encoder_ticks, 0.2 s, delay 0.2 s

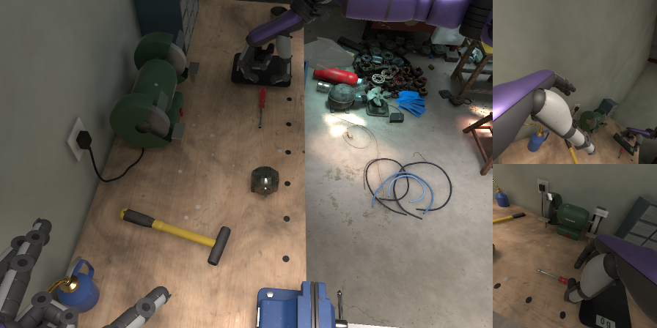R joints -24 67 25 83 103 -57 -20, 578 -840 83, 0 38 -92, 100 0 0, 19, tips 29 50 196, 29 114 197, 11 76 130, -17 71 116, -38 68 104. L joints 42 16 -25 94 80 -52 27, 809 -39 416, -19 -92 -35, -92 29 -27, 168, tips 26 19 216, 41 -182 218, 11 -183 219, -17 -70 116, -37 -69 104. Torso joints 617. Camera 588 149 981, 2 -58 -81, -100 -8 3
1778,2807,2334,2995,3216,1400,1823,19,29,50,196,29,114,197,11,76,130,-17,71,116,-38,68,104,2521,2225,1764,3122,2960,1453,2356,168,26,19,216,41,-182,218,11,-183,219,-17,-70,116,-37,-69,104,617

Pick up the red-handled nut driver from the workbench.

1787,2792,2307,3000,3204,1425,1820,20,29,50,196,29,114,197,11,76,130,-17,71,116,-37,68,104,2521,2225,1764,3122,2960,1452,2355,168,26,18,216,41,-182,218,10,-183,219,-17,-70,116,-37,-68,104,617
